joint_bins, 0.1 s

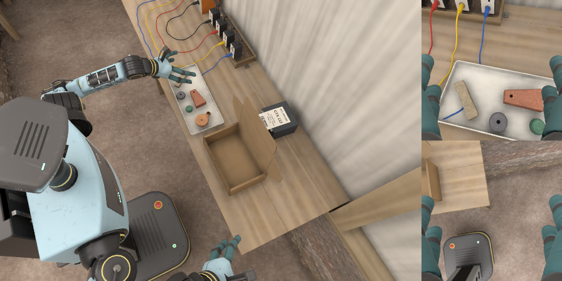R joints 61 130 -25 140 119 -71 127, 332 -350 377, 53 -2 -85, -15 -99 -7, 112, tips 19 -66 131, 19 66 131, -19 66 131, -19 -66 131. L joints -24 45 22 133 28 -60 119, 483 398 170, 81 13 -57, 16 -99 0, 112, tips 19 66 131, 19 -66 131, -19 -66 131, -19 66 131. Torso joints 702. Base. Camera 283 -329 1101, 16 38 -91, 90 -43 -1

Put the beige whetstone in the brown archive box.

125 120 125 127 123 134 120 255 128 128 128 128 128 128 128 128 128 128 128 128 128 128 128 128 128 128 128 255 128 128 128 128 128 128 128 128 128 128 128 128 128 128 128 128
